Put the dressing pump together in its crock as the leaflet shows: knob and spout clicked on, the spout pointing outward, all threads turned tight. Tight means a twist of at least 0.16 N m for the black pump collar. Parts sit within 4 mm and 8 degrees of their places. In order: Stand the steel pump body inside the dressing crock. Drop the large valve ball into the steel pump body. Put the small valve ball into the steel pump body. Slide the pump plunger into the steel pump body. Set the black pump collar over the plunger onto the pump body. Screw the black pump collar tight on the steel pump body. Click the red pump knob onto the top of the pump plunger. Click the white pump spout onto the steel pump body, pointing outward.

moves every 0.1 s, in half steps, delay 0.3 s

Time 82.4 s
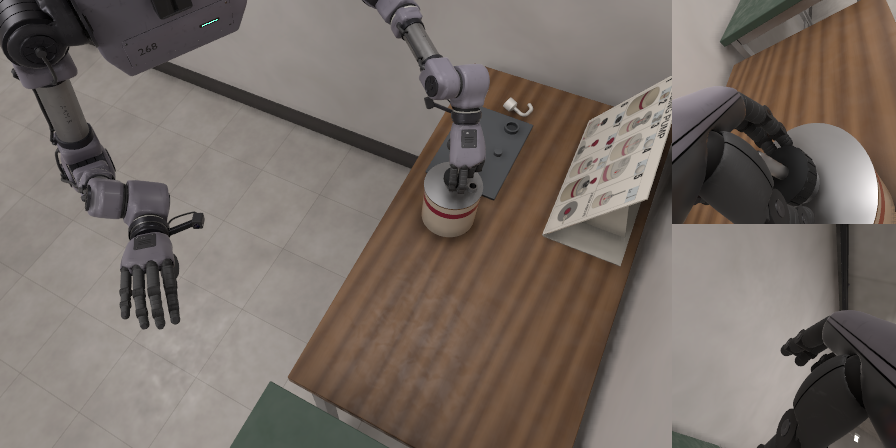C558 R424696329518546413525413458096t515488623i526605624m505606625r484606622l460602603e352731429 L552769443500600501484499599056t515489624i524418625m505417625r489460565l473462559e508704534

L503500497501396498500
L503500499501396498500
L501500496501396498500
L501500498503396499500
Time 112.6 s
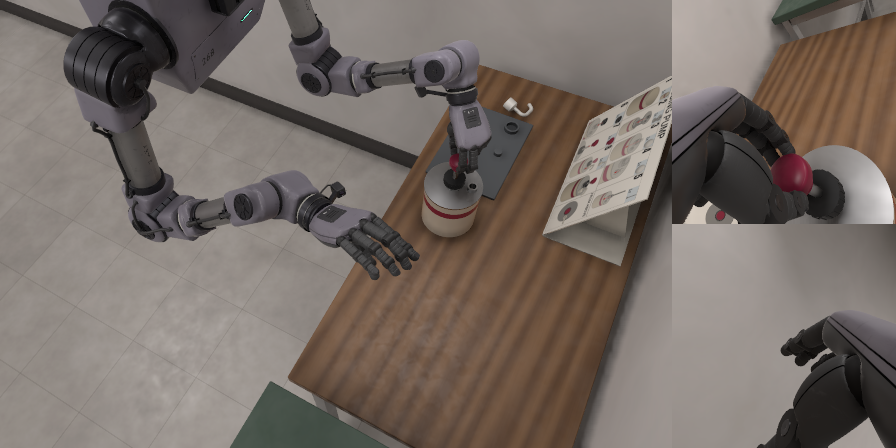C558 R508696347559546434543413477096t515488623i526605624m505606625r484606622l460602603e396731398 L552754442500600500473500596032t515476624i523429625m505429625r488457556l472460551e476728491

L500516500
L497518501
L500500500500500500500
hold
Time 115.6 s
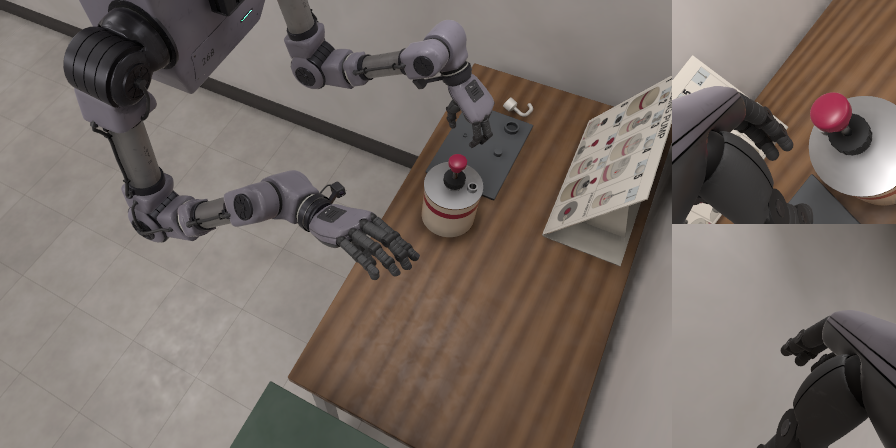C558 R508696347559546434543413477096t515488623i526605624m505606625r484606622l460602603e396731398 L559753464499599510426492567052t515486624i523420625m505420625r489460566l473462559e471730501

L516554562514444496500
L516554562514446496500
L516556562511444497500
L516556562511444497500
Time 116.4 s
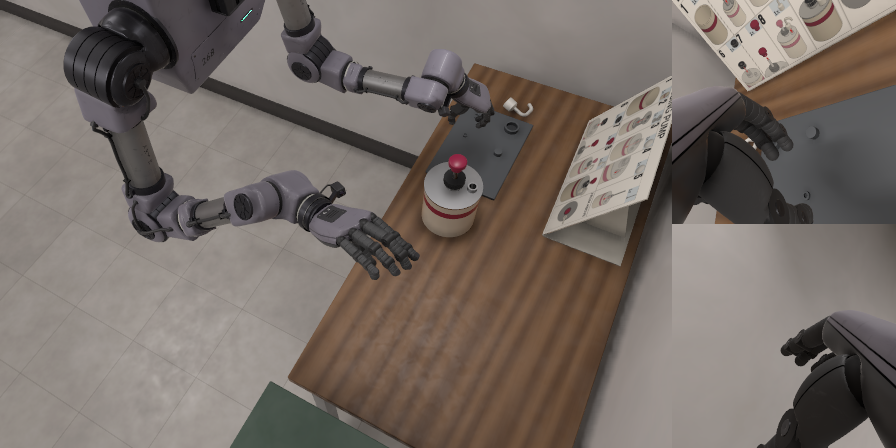C558 R508696347559546434543413477096t515488623i526605624m505606625r484606622l460602603e396731398 L566775491488597522401490489052t515486624i523420625m505420625r489460566l473462559e471731505

L518554562513444498500
L517552560511446497500
L513544552511454497500
L511534539509466499500
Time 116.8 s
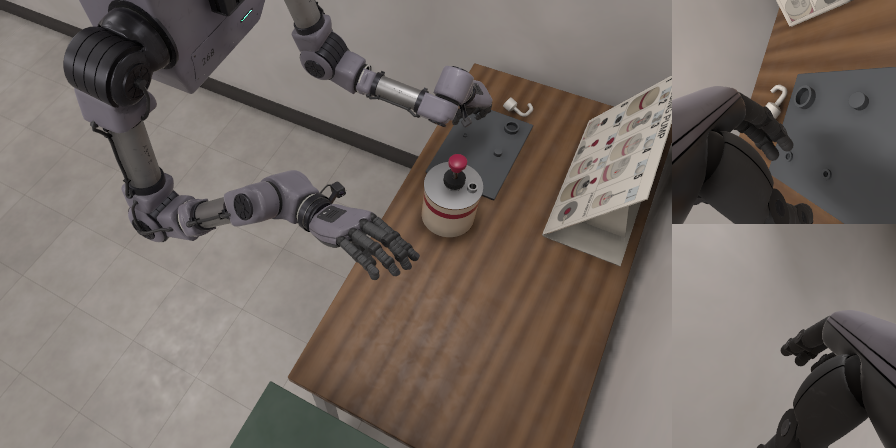C558 R508696347559546434543413477096t515488623i526605624m505606625r484606622l460602603e396731398 L569787504480595524414494450052t515486624i523420625m505420625r489460566l473462559e481729505

L507518519504482499500
L502506507
hold
L498500499500500500500
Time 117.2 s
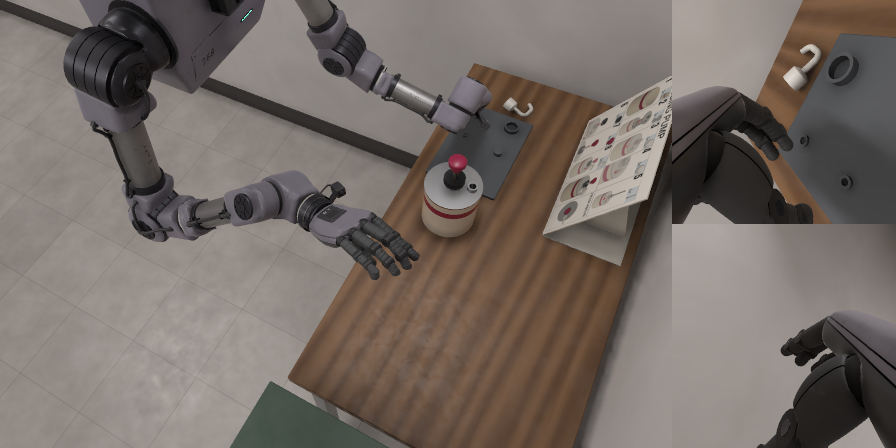C558 R508696347559546434543413477096t515488623i526605624m505606625r484606622l460602603e396731398 L572794512475594523430499429052t515486624i523420625m505420625r489460566l473462559e490726503

hold
B506506500
B516516500
B527527500
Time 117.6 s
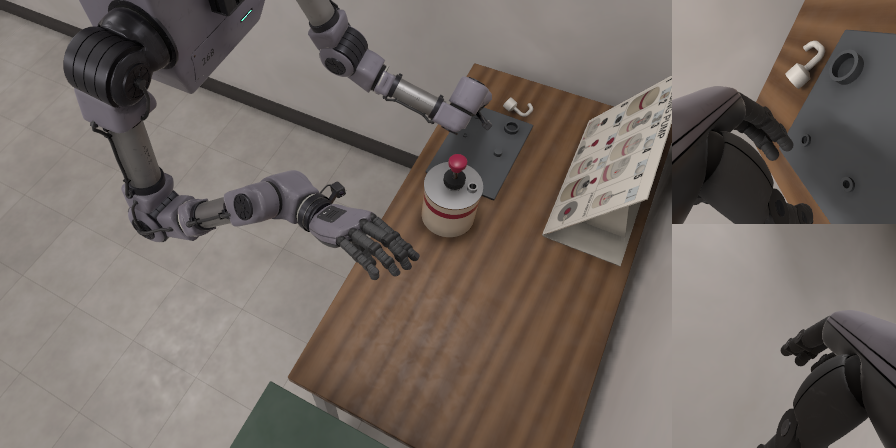C558 R508696347559546434543413477096t515488623i526605624m505606625r484606622l460602603e396731398 L572794512475594523430499429052t515486624i523420625m505420625r489460566l473462559e490726503

B535535500
B540541499
B542542499
B540540500
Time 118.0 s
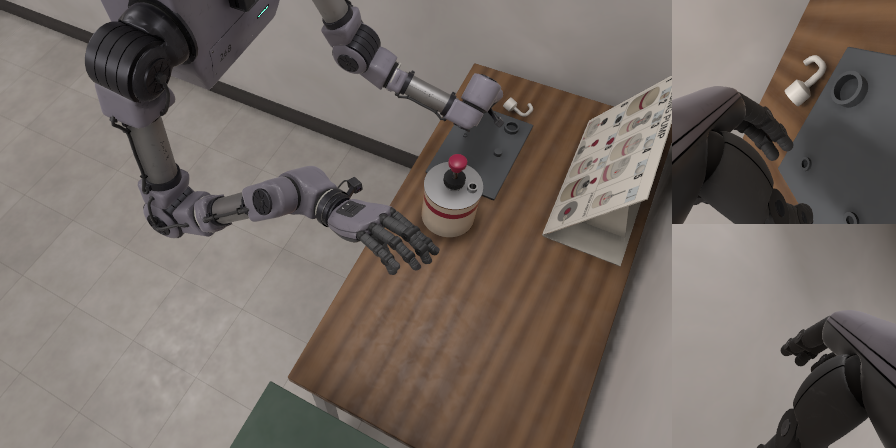C558 R521696351559546434543413477096t515488623i526605624m505606625r484606622l460602603e409731402 L584794516475594523430499429052t515486624i523420625m505420625r489460566l473462559e503726507

B534534500
B525525500
B514515499
hold
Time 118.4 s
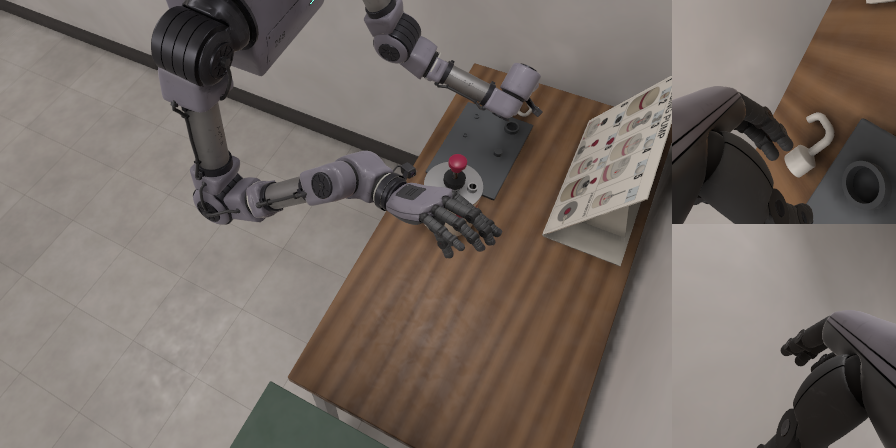C558 R545696357559546433542412477096t515488623i526605624m505606625r484606622l460602603e431731408 L608793522475594523430499429052t515486624i523420625m505420625r489460566l473462559e526726514

hold
hold
L502500501
hold
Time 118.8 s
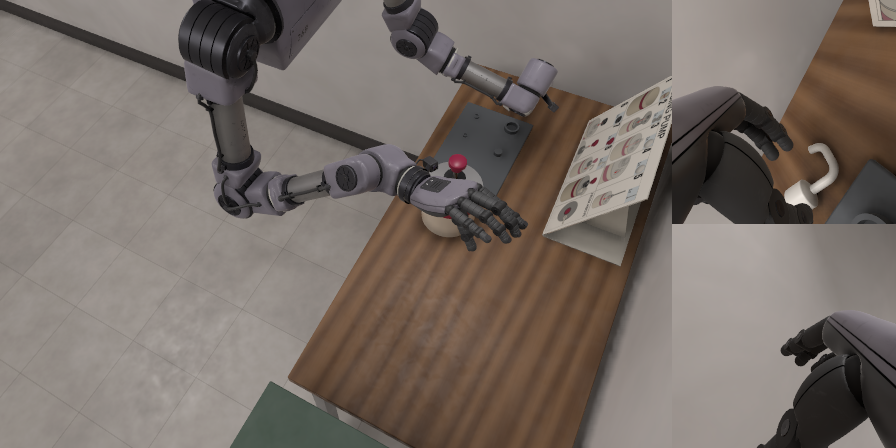C558 R549696359558546433543413477096t515488623i526605624m505606625r484606622l460602603e436731410 L612794524475594523430499429052t515486624i523420625m505420625r489460566l473462559e531726515

hold
hold
hold
L500474500t500497500i500503500m500503500
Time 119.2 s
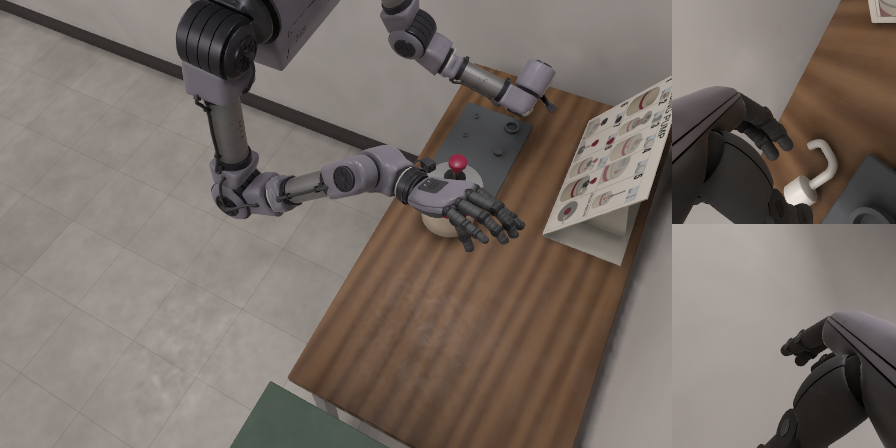C558 R548696359558546433543413477096t515488623i526605624m505606625r484606622l460602603e436731410 L612794524475594523430499429052t515486624i523420625m505420625r489460566l473462559e530726515

L502450501t500494500i499507500m500506500
L503442503t500491500i499510500m500509500
L505456506500500500500t500489500i499511500m500510500
L505512506499500497500t500490500i499506500m500511500
L503568503t500492500i499505500m500505500
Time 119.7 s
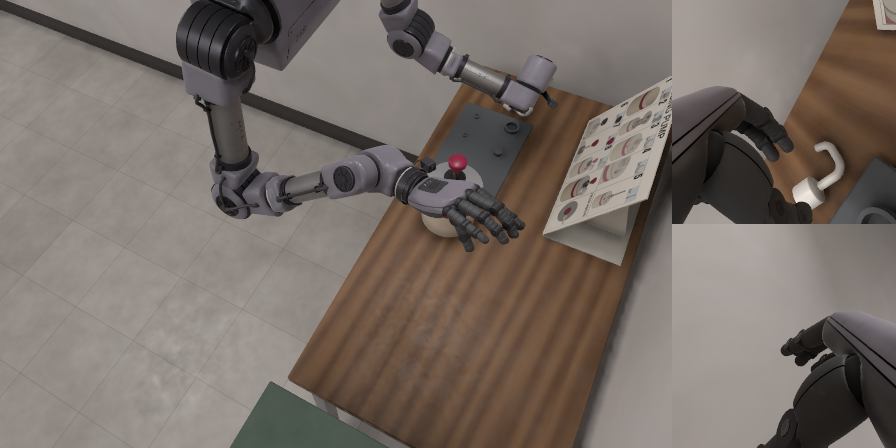C558 R549696359558546433543413477096t515488623i526605624m505606625r484606622l460602603e436731410 L613787524475594523430499429043t515482624i523425626m505424625r489460566l473462559e529726517

L501588503t500498500i500504500m500504500
L502576501t500498500m500502500
L499560502t501493498i500505498m500505498r500500499l500500499
L497546503t500501500i500501500m500501500r500500501l500500501
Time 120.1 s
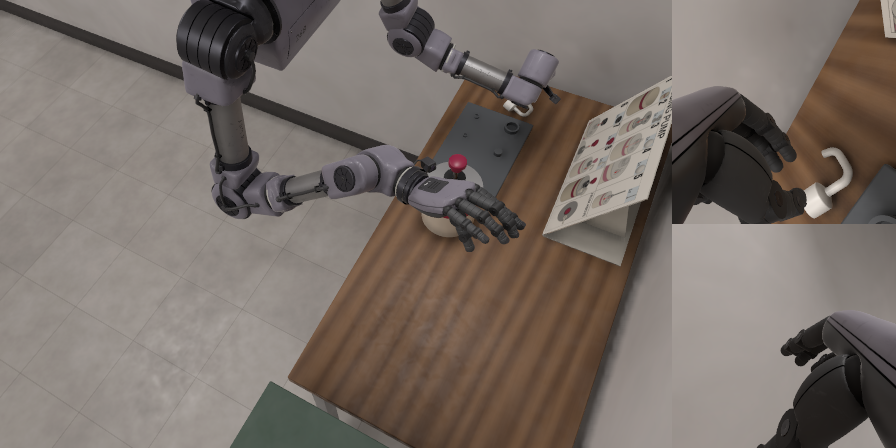C558 R549696359558546433543413477096t515488623i526605624m505606625r484606622l460602603e436731410 L613793525476594523430499429022t515471624i522434626m505435625r489460566l473462559e531725516

L494538506t500498500i500502500m500501500r500499500l500500501
L491534508t501489497i500506499m500505499r500500498l500500499
L494520506t500501501i500499500m500499501r500500499l500500499
L497508501t500504501m500498501r500500501
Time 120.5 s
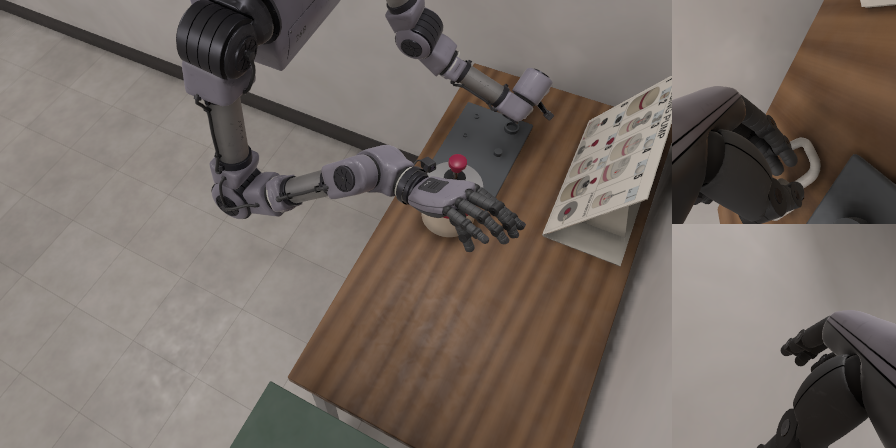C558 R549696359558546433543413477096t515488623i526605624m505606625r484606622l460602603e436731410 L613805526476594523430499429016t515469623i522438625m505438624r489460566l473462559e535723513

Lt499507502i500495501l500500501
Lr500500501
Lt500501500i500496501
Lt500498500i500498501m500502500
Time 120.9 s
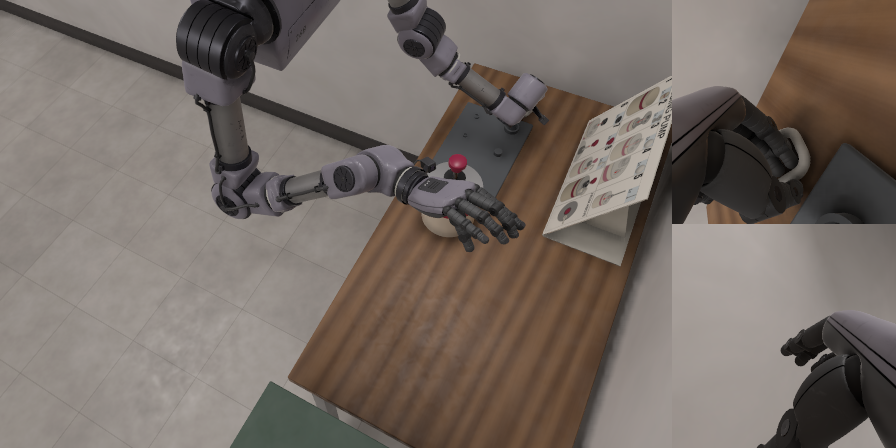C558 R549696359558546433543413477096t515488623i526605624m505606625r484606622l460602603e436731410 L612808526476594523430499429015t515469624i522439625m505438625r489460566l473462559e536723512

Lt500495500i500503501m500505500
L497500501m500505500
Lt500496500i500505500m500505500
Lt500498499i500503499m500502499
Lt501489496i499506497m500505497r500500498l500500498
